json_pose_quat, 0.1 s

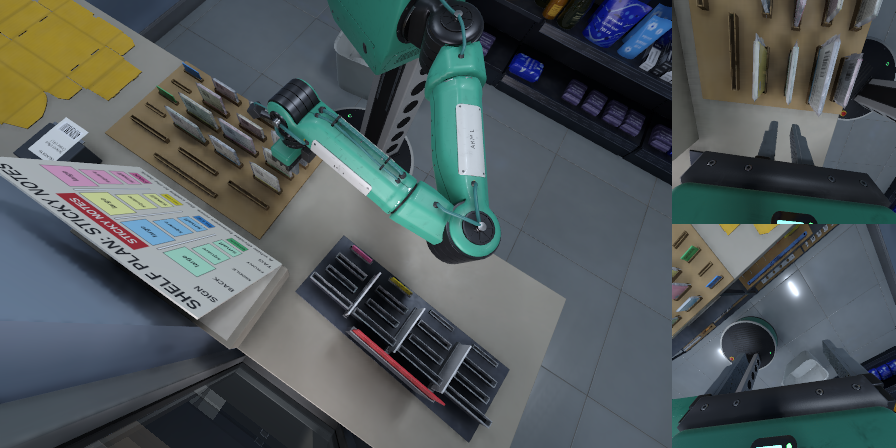R 378 -440 340, 0 0 -100, 0 -100 0, 110. L 433 254 121, -1 0 -100, -92 -38 1, 19. Base. Camera 591 595 795, -23 -24 -94, -86 51 8
{"right": {"position": [0.378, -0.440, 0.340], "rotation": [0.002, -1.000, -0.001, 0.001], "gripper": 0.110}, "left": {"position": [0.433, 0.254, 0.121], "rotation": [0.002, 0.831, -0.556, -0.003], "gripper": 0.019}, "base": [0.000, 0.000, 0.000]}

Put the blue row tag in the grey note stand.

{"right": {"position": [0.378, -0.440, 0.339], "rotation": [0.003, -1.000, -0.001, 0.001]}, "left": {"position": [0.446, 0.199, 0.120], "rotation": [0.000, 0.834, -0.551, -0.002]}}
